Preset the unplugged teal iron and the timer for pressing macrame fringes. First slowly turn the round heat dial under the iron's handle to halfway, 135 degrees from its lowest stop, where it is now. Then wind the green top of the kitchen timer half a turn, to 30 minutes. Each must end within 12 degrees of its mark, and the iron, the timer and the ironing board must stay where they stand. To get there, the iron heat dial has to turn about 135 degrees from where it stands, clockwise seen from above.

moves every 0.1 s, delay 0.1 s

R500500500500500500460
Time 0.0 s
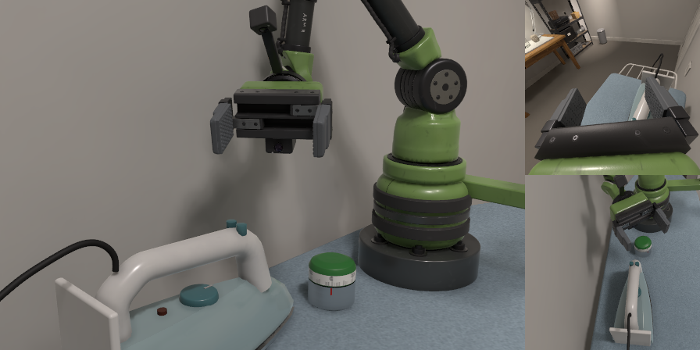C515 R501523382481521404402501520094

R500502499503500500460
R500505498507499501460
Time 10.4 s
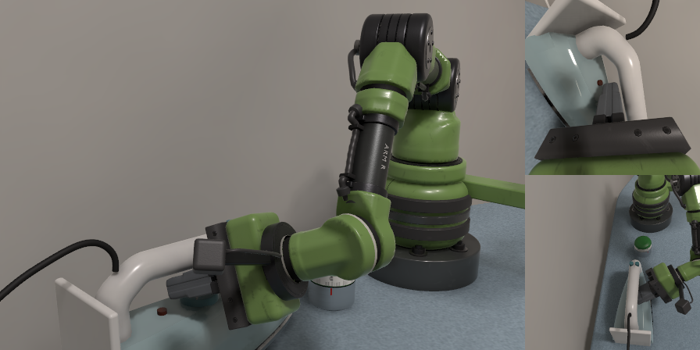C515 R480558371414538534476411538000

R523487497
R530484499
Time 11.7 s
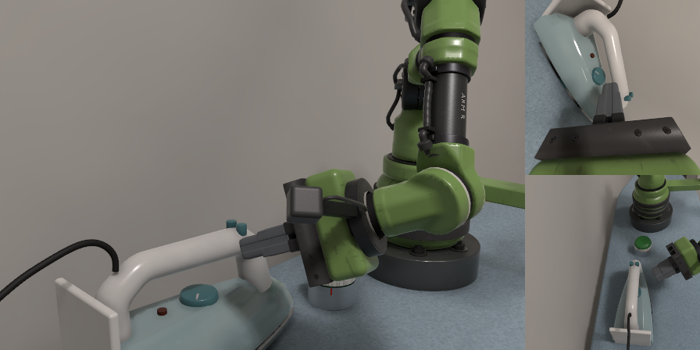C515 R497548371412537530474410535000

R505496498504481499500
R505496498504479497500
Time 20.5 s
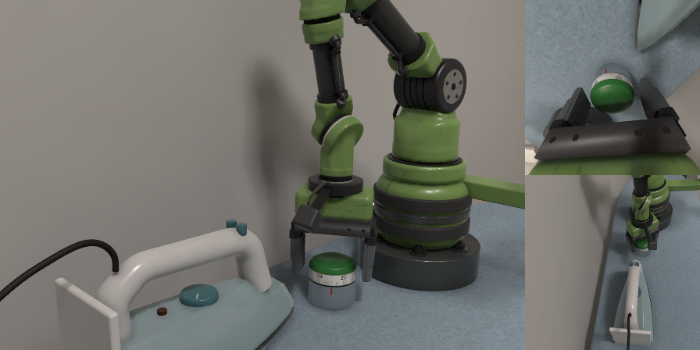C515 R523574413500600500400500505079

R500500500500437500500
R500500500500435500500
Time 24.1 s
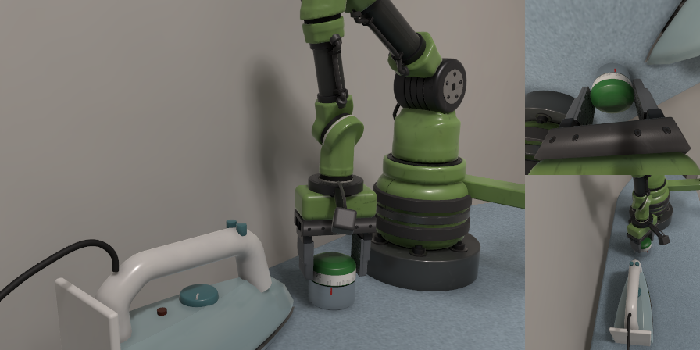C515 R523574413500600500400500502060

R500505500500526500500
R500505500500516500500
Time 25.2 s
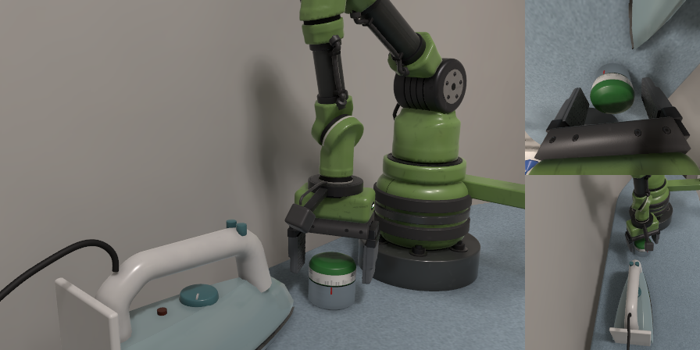C515 R523574413500600500406500534084

R500498500500500500510
R500489500501500499500
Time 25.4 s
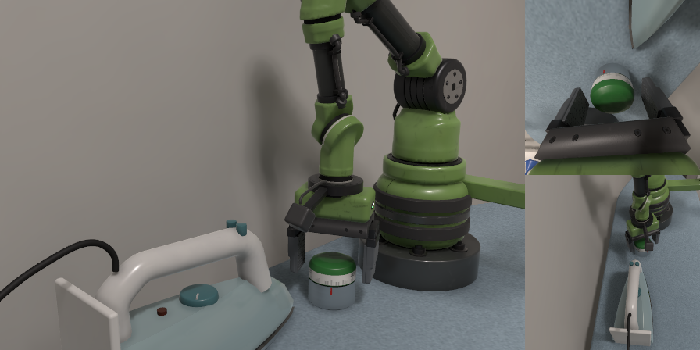C515 R523574413500600500406500535094

R500478500502500497500
R498463498
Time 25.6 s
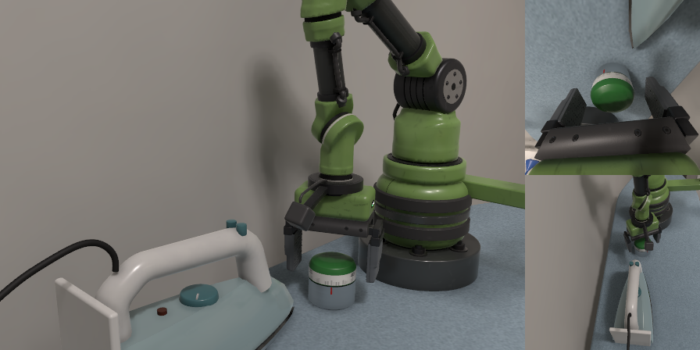C515 R523572413501600501406500535094

R495453496
R490448492499499501500
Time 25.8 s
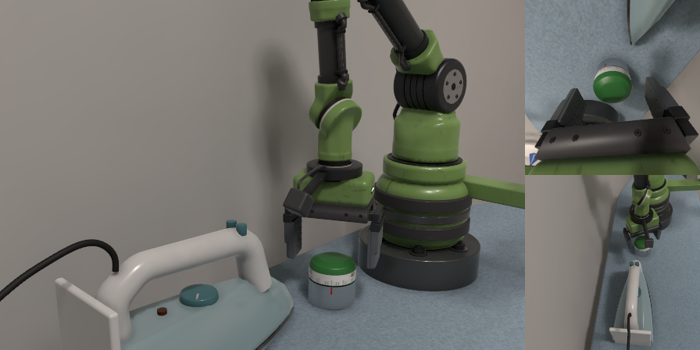C515 R523565413502600502406502534094

R486449489498500503500
R483455487496500505500
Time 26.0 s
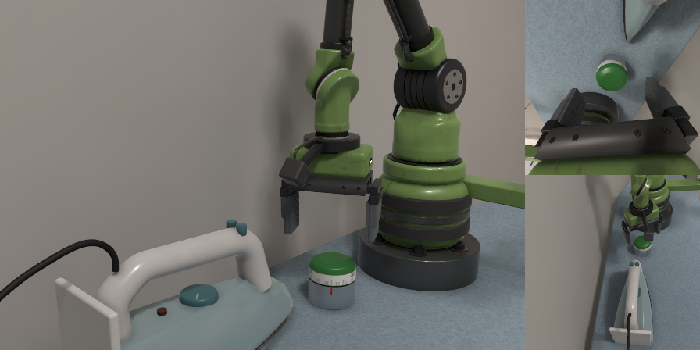C515 R521555411501600501406501534094

R482464487496500505500
R487478490497500504500
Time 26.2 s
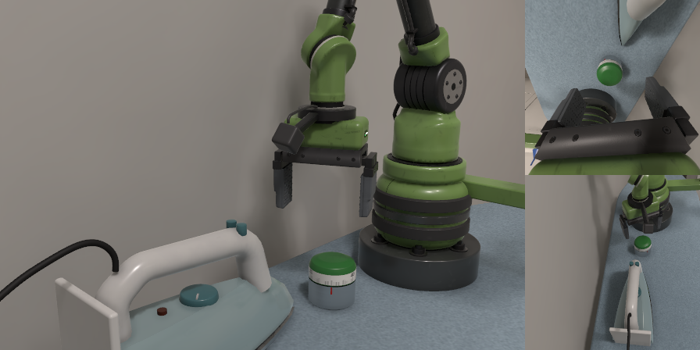C515 R518547409498600499406499534094

hold
hold
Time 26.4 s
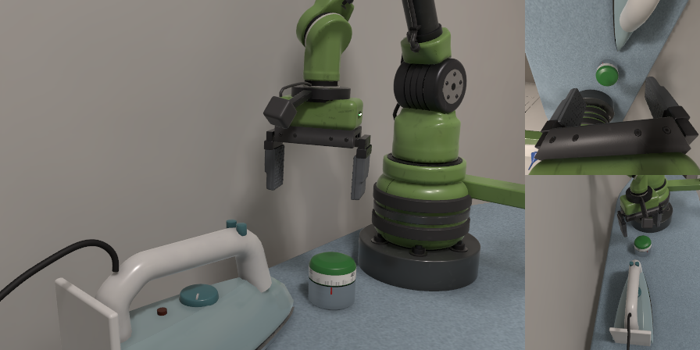C515 R516544407496600497406497534094

hold
hold
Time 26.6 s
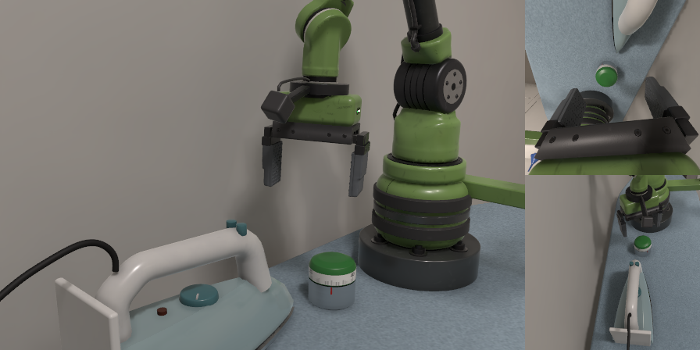C515 R515543407496600497406497534094

hold
hold
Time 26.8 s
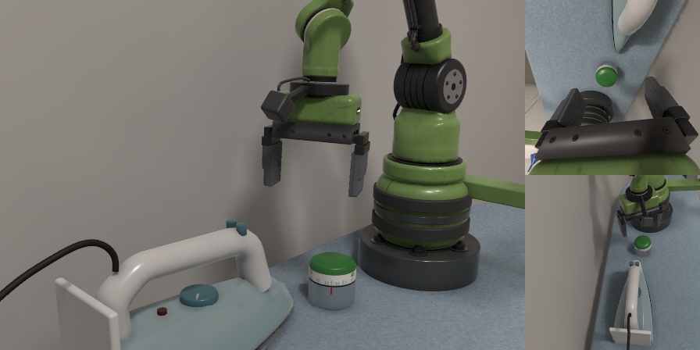C515 R515543407496600497406497534094

hold
hold
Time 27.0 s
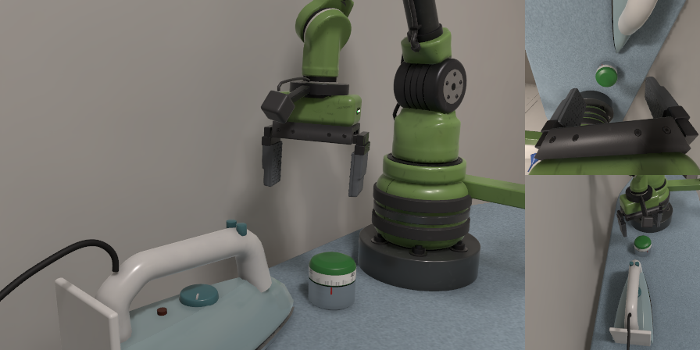C515 R515543407496600497406497534094

hold
hold
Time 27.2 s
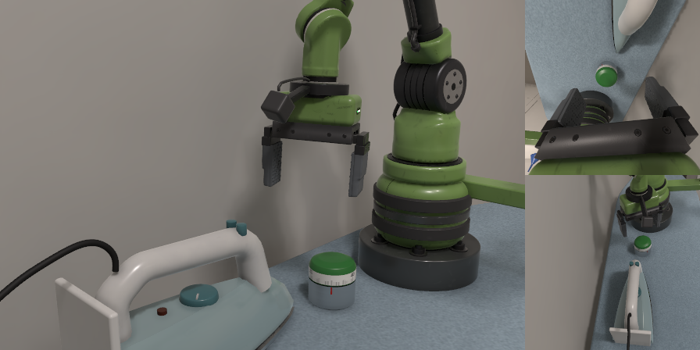C515 R515543407496600497406497534094

hold
hold
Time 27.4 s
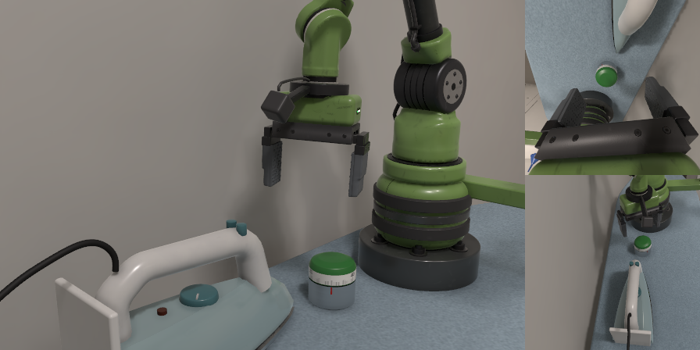C515 R515543407496600497406497534094

hold
hold
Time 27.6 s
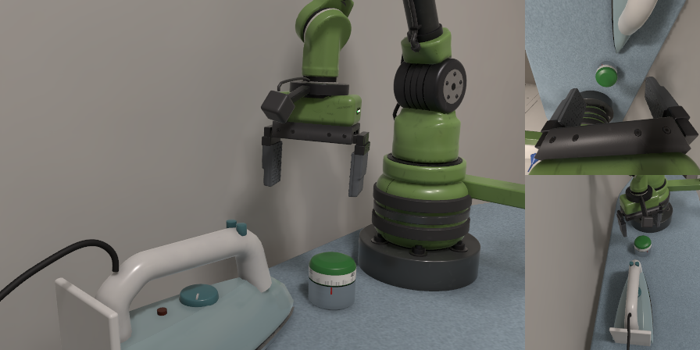C515 R515543407496600497406497534094

hold
hold
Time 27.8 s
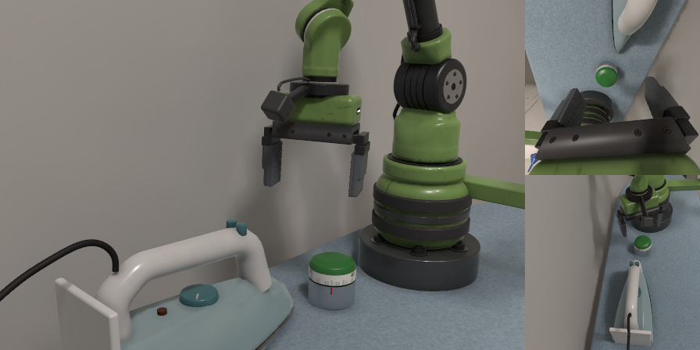C515 R515543407496600497406497534094

done
